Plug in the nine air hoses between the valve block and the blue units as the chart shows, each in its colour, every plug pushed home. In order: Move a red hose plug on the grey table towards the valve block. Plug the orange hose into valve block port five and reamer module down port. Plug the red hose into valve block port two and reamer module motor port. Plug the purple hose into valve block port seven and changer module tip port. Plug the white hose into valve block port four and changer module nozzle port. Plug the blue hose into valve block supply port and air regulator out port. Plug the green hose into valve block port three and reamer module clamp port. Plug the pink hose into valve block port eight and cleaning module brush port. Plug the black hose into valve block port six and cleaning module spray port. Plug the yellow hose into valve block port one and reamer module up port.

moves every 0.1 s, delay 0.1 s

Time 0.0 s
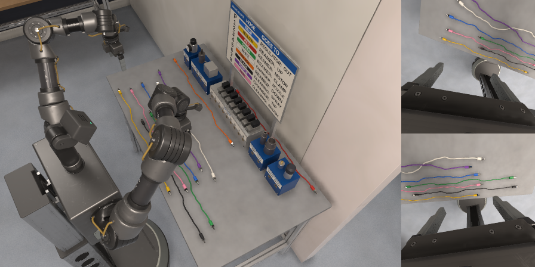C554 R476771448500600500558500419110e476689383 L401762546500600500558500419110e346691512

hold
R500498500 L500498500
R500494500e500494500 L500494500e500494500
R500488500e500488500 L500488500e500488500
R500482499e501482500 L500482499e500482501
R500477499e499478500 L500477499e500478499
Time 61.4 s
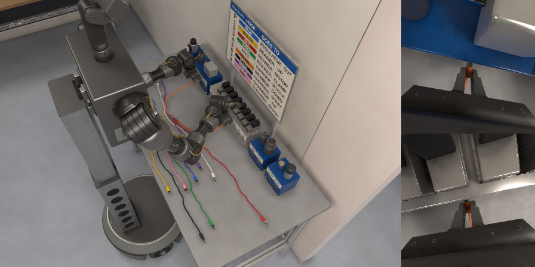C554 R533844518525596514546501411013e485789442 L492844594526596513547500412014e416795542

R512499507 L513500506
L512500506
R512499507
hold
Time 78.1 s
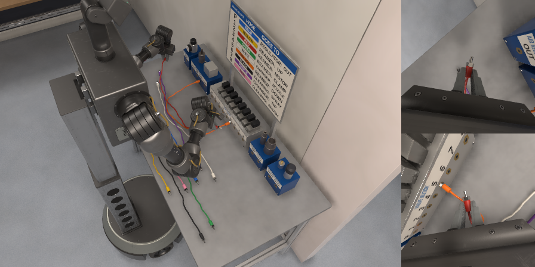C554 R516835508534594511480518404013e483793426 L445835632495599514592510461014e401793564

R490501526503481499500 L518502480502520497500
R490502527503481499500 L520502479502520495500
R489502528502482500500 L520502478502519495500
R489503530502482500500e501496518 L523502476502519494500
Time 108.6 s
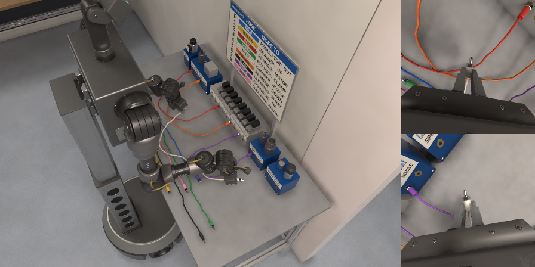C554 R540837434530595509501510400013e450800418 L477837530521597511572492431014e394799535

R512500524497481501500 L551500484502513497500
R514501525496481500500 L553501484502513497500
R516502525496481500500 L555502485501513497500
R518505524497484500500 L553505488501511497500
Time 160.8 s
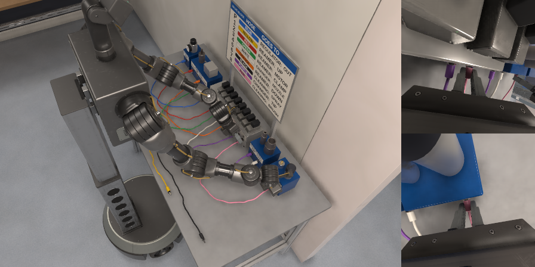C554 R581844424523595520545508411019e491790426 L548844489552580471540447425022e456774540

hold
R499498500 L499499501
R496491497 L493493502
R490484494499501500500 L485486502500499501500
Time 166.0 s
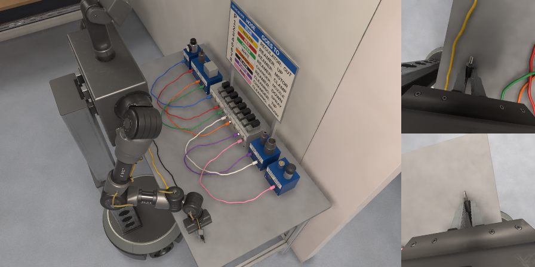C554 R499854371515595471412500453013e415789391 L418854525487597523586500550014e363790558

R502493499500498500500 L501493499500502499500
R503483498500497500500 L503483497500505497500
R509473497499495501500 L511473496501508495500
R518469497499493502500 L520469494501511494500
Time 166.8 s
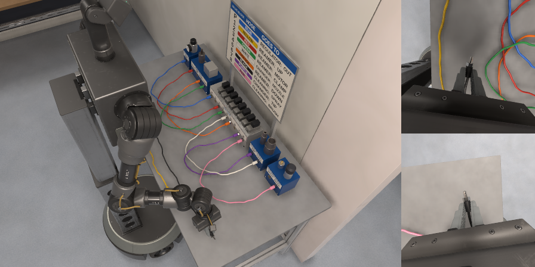C554 R514839370517595472419497441013e431794388 L434839523505597525595488529014e375793559

R553492503499490502500 L556492498499515491500
R547493505499489502500 L551493498499516490500
R536494508499488501500 L543495497498517490500
R529496510499488501500 L536497496498518491500
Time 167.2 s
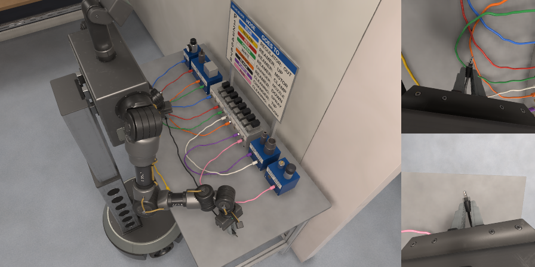C554 R535836371518595473429494430013e450796388 L457836522521595521597477509014e387795559

R523497513499487501500 L531498495497518491500
R520498514499487501500 L529498494497518491500
R516499515499486501500 L528498494497518492500
R515499517500485501500 L527499493496519493500
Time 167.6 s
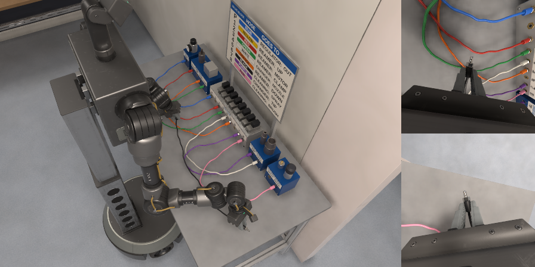C554 R545835377521595475443491418013e457796390 L470835520537592511593465485014e391794563

R513499520500484501500 L527500492496519493500
R512500522500484501500 L527500490497519493500e499507478
R510501525500483500500 L529499490497519493500e507507475
R510501528500482500500 L530501489497519495500
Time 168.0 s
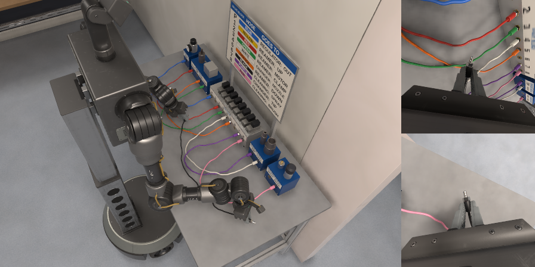C554 R550835385524595480463490408013e460798396 L481835516546589496582456463014e391797554

R509501530500481499500 L529502488498519496500
R508501533501480499500 L530502487499518497500
R507502535502480500500 L531501486500517498500
R508502535502480500500 L532502486500516498500
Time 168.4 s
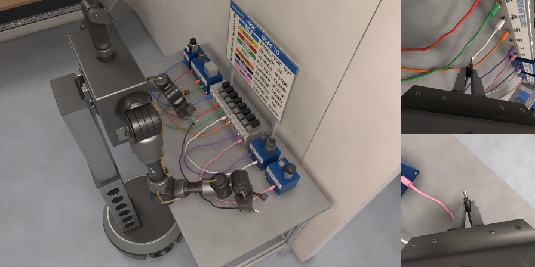C554 R553835397530595488489491401013e461799404 L494836511548586481567450445014e402797548

R509502535502480499500 L533502486501514498500
R509502536503480499500 L534502486502513498500
R510503538504481500500 L536502486504512499500
R511504540504481500500 L538503487504511499500
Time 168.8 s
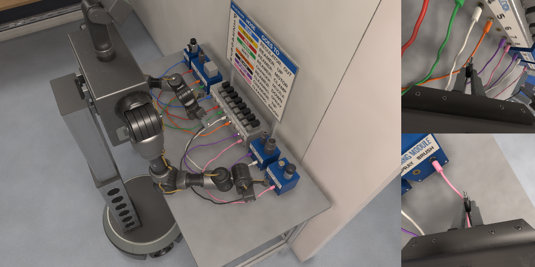C554 R557836412532595500517495402013e464799417 L507837506546585474553450432014e418794548

R514506539503482500500 L540506489504510499500e542484500
R517508537503484500500 L540508493504508498500e540483501
R519510530502488500500 L536510499503505498500
R519512523502492500500 L529512503502503499500
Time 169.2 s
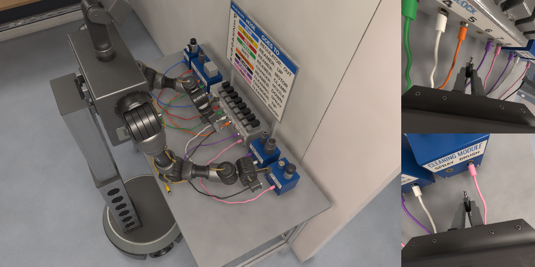C554 R563839427530595512540499408013e471797425 L524839502543586473543454422014e435788547

R516511514501495500500 L520511506
R512508508 L513508506
R506504503 L506504504
L502501502
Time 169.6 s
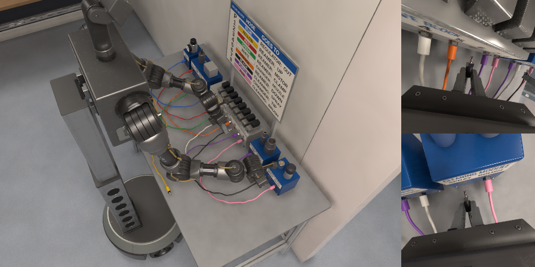C554 R569844433529595515546500411013e476796424 L531844504543586473541454421014e440785547

hold
hold
R500500500
R501500501 L501500501
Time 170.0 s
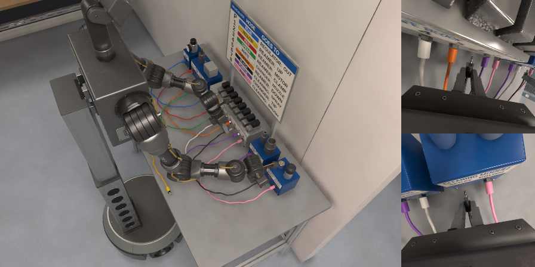C554 R569843433529594515545500411013e476796424 L532844504543586473541454421014e440785547

R503500502 L503499502
R505499502 L505499502
R506499502 L506499502
R505500503 L506500503
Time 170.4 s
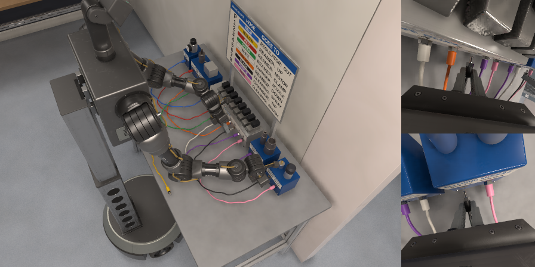C554 R571843434529594515545500411013e478795424 L533844505543586473542454421014e442784547

R505500503 L506500503
R505499503 L505500503
R505499503 L505499503
R505500503 L505499503
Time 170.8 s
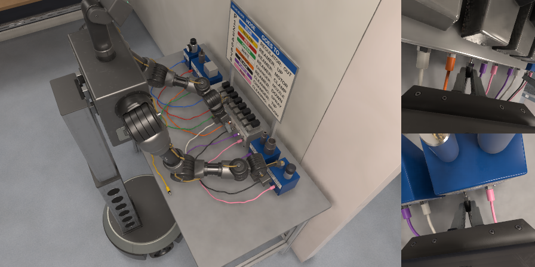C554 R573844435529595515545500411013e480795423 L535844506543586473541455421014e444783547

R506499503 L506499503
R507499503 L507499503
R508499504 L508499503500500499500
R508499504 L509499504
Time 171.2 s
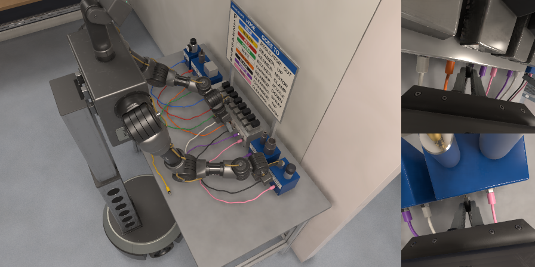C554 R574844436528595514545500411013e482794423 L536844507543586473541455421014e445782547

R509499505 L510499504
R511499505 L512499505
R512499506 L513499506
R512499506 L513499505
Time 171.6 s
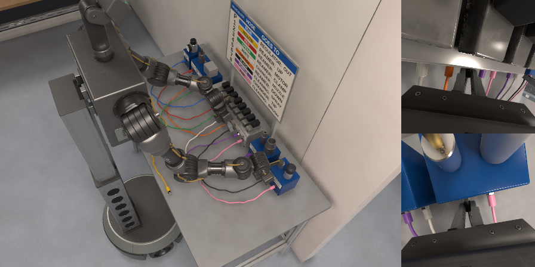C554 R575843436528595514545500411013e484794423 L538844507542586472541455421014e447780546

R512499506
L513499505
hold
hold
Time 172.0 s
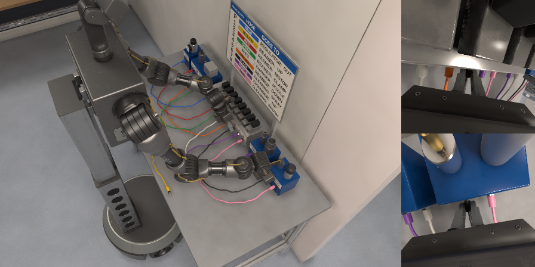C554 R575843436527595514545500411013e485793423 L538844507542587473541455421014e448780546

R506500503 L508499502
R502500500 L503499500
R499500499 L499499498
R497499499 L497499498
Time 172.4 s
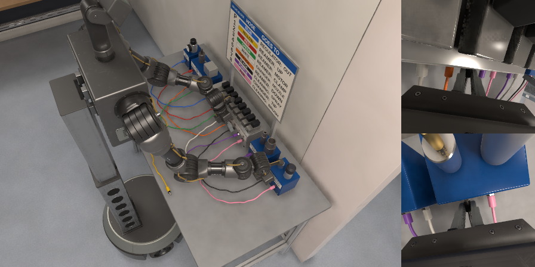C554 R575844436529595515546500411013e482794423 L538844507543586473541455421014e446781547

R497499499 L497499498
hold
R497499499
L497498498
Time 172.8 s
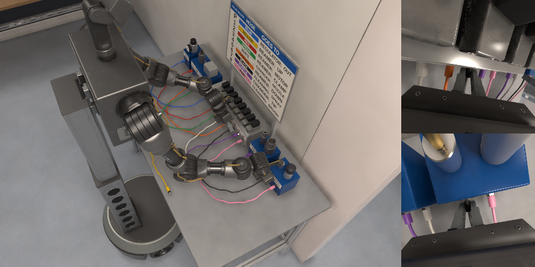C554 R575844436529594515546500411013e482794423 L538844507544586473541454421014e445782547

hold
R498499499 L499499500
R498499499
hold
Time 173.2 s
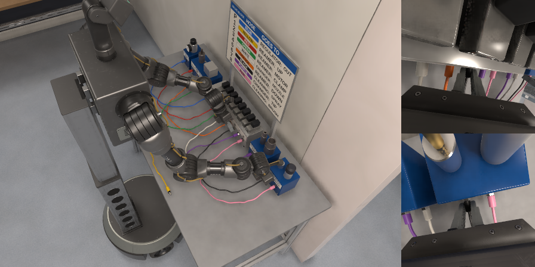C554 R575844436529594515546500411013e482794423 L538844507543586473541454421014e445782547

L498499499
R498499499500500500515 L498499499500500500514
R498499499500500500509 L498499499500500500509
hold
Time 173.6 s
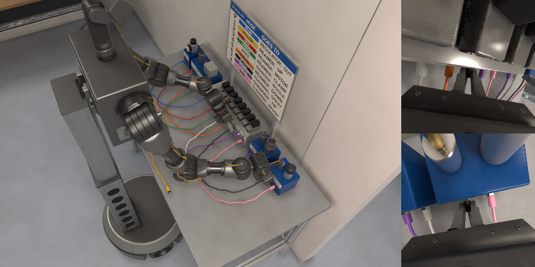C554 R575844436529594515546500411024e482794423 L538844507543586473541454421016e445782547

hold
hold
R500500501
R499498500 L498497502
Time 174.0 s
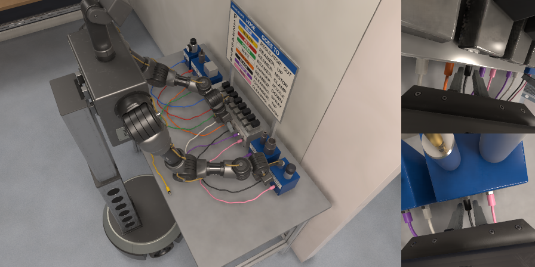C554 R575843436529594515546500411022e482794423 L537844507543586473541454421023e445782547

R495492498 L493490503
R491486496500501500500 L485482501501498501500
R487480494500504499500 L475478496502494502500
R483481492500509499500 L464479496503490503500
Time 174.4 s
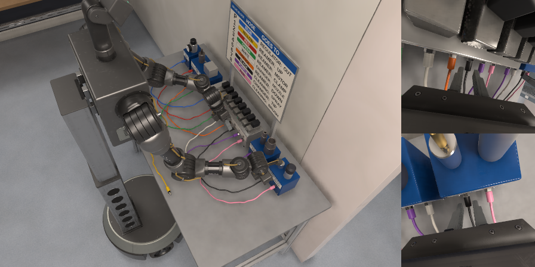C554 R573840435530594515545500411022e480795424 L533839507543587475543455422023e442783548

R478485489500513498500 L453486502503486504500
R473492488499515497500 L446493511504483505500
R468496490499515497500 L444499520504482506500
R466499493499516497503 L444502526503482506503
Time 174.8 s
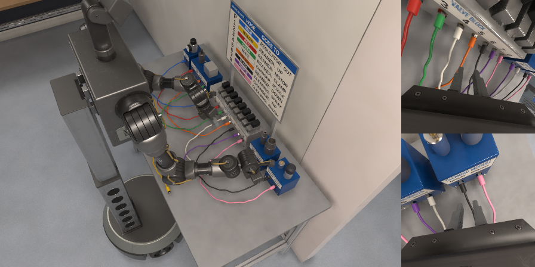C554 R561834430536593507525498403022e466798418 L511833511542590489563463432023e423794542

R465500496500516497500 L445503529503482506500
R465501498499516498500 L445503529503482507500
R464502500499516498500 L445503529503483507500e455508462
R463503500499516498500 L445503529502483506500e456504467
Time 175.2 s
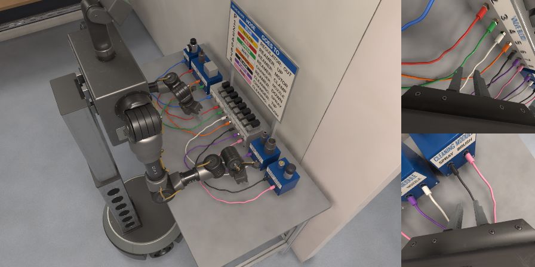C554 R549834429539592498505496400025e458799402 L492834521536593500578469446026e407798533

R462503500500516498500 L445503529502483506500e456501475
R461502500500517499500 L444503530502483506500e456499480
R460502500499517500500 L445503530502483505500e458497485
R460502500499516500500 L445503530502483505500
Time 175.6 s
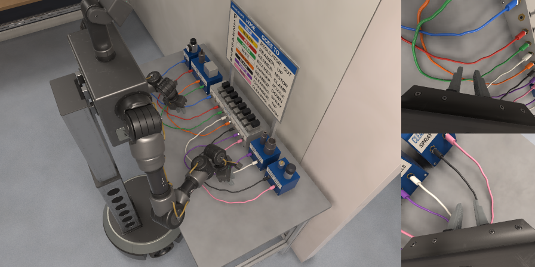C554 R531835429540591487479495402025e472785368 L467835534527596510592477468026e385799519

R459502500500516500500 L445503530502483505500
R459502500500517501500 L446502529502484504500
R457502500500517501500 L445502529502485503500
R456501501501517501500 L444502529502485503500e459488495
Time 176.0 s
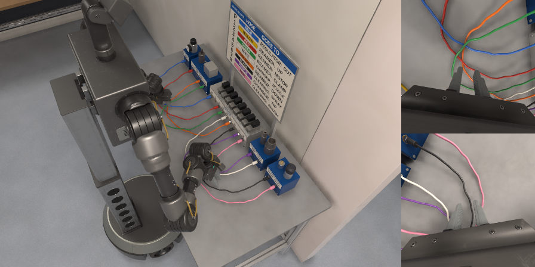C554 R513837428535591478456495410025e481780364 L445836546519597518598483489026e368795516

R456502501501516502500 L445502529503485503500e462487495
R457502502502516502500 L446501529503485503500e463486497
R455503501502516502500 L446501530503485503500e462484499
R454502500503516502500 L447502529503485503500e464482499
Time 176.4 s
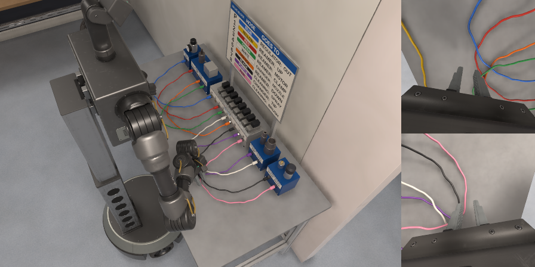C554 R495837428528592473437496422025e478782366 L423837557510596524599487509026e352789514

R452503500504517503500 L446502529503486503500e466481500
R452502500504516502500 L446501529503486503500e468480498
R452503500505515502500 L446501530503487503500e471480497
R454504500505514502500 L447502529503487503500e478483491
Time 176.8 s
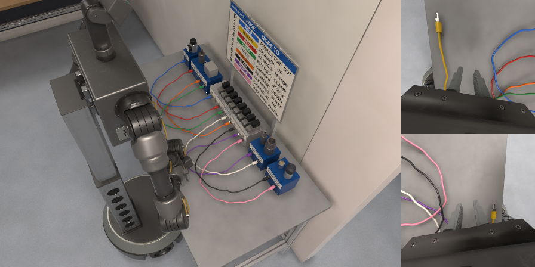C554 R475838428519594473422498438025e472784366 L401838569501596529595490528026e339782512

R460505500505512502500 L451502527503488502500e487489485
R465506501504510502500 L455504524503489502500e484487492
R471506500503508501500 L463505521503491502500e479485503
R477505500502506501500 L471506517502494502500e481487507
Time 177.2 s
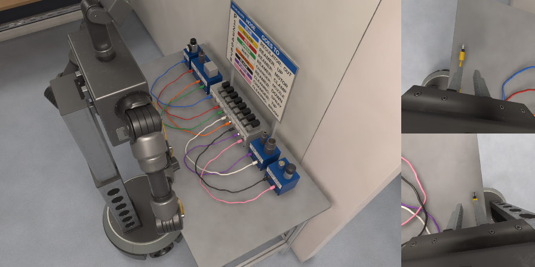C554 R461841428513596476413500450025e468784365 L382840578494594532590491542026e333776509

R484504500502504501500 L478505512501496501500
R489503500 L486504508501498501500
L493501504
hold
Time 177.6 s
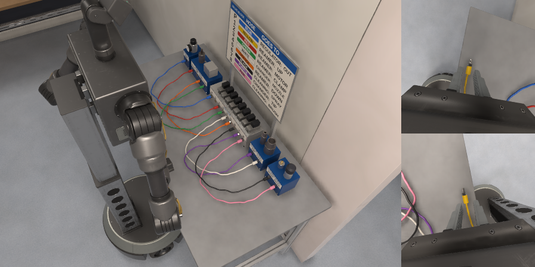C554 R456842428512597477411500454025e467784365 L376842582491594533589492545026e329773511

R500500500500500500500
hold
hold
hold
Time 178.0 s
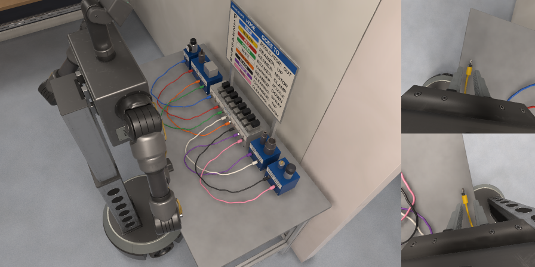C554 R456842428512597477411500454025e467785365 L376842582491594533589492545026e329773511

hold
R501500500 L501500500
hold
L501500500
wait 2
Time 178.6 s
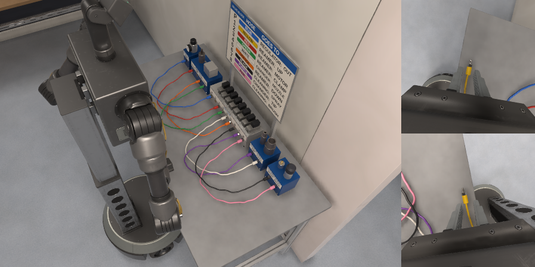C554 R456842428512597477411500454025e467785365 L376842582491594533589492545026e330773511

R502505500 L502506500499500501500
R504512499500501500500 L504512500499499502500e501502507
R506518499 L506518501498499504500
R507521498500502500500 L505521500498499505500
R505520499 L504520501498500504500
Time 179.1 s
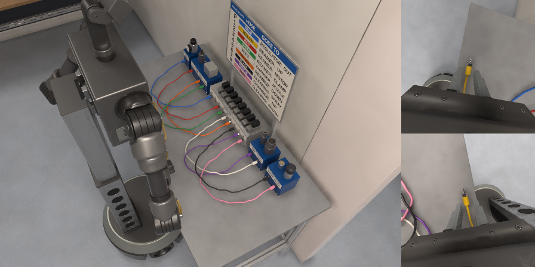C554 R458847428512597477411500454025e467785365 L378847582487594531589497546026e328774519

R503517500 L501518500
R501513500 L502513499
R502509499 L501508499
L501504499500500500500
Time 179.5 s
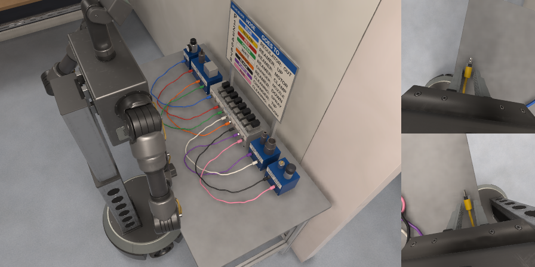C554 R459854427511597477410500455025e467785365 L379854582485594530589499546026e327773526

R500501500
hold
R500501500500500500474 L501501500500500500474
hold
